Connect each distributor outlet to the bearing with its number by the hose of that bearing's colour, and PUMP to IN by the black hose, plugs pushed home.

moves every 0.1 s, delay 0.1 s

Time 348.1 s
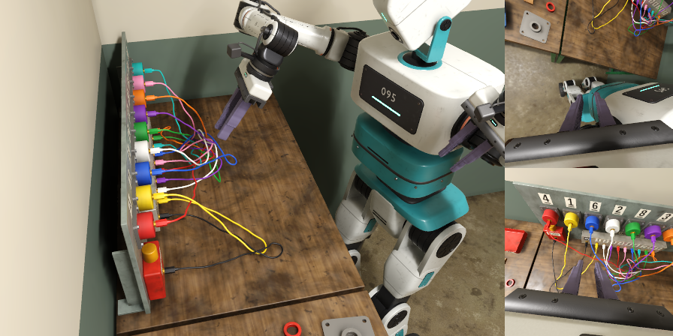C541 R484664471448585489480500598028e504624549 L608656434477591534453459578029e668641372

hold
hold
hold
hold
hold
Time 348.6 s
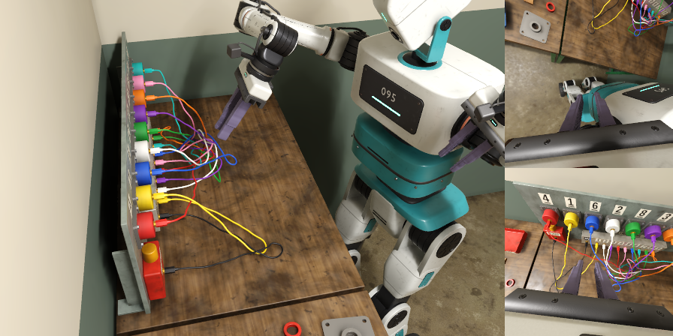C541 R484664471448585489480500598028e504624549 L608656434477591534453459578029e668641372

done
